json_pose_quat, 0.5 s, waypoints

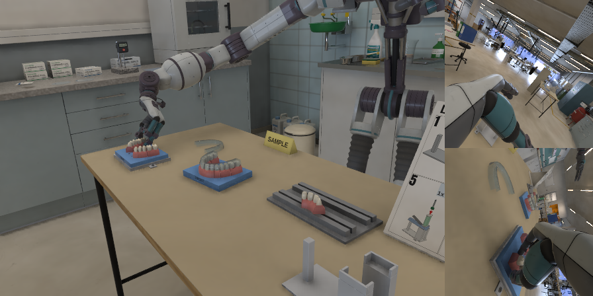R 657 -664 46, 64 -9 -77, 15 99 1, 24, tips 21 27 153, 22 88 155, 9 55 86. L 715 221 463, 43 -81 -40, -89 -45 -5, 119, tips 21 13 152, 30 -130 154, 6 -130 154. Camera 1411 376 449, -71 -61 -34, -64 77 -6
{"right": {"position": [0.657, -0.664, 0.046], "rotation": [0.341, 0.070, 0.937, -0.022], "gripper": 0.024, "thumb": [0.021, 0.027, 0.153], "index": [0.022, 0.088, 0.155], "middle": [0.009, 0.055, 0.086]}, "left": {"position": [0.715, 0.221, 0.463], "rotation": [0.271, 0.705, -0.447, 0.479], "gripper": 0.119, "thumb": [0.021, 0.013, 0.152], "index": [0.030, -0.130, 0.154], "middle": [0.006, -0.130, 0.154]}}

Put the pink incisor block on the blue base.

{"right": {"position": [0.654, -0.614, 0.106], "rotation": [0.342, 0.024, 0.939, -0.007], "gripper": 0.022, "thumb": [0.021, 0.028, 0.153], "middle": [0.009, 0.055, 0.092]}, "left": {"position": [0.714, 0.221, 0.463], "rotation": [0.271, 0.706, -0.447, 0.478]}}
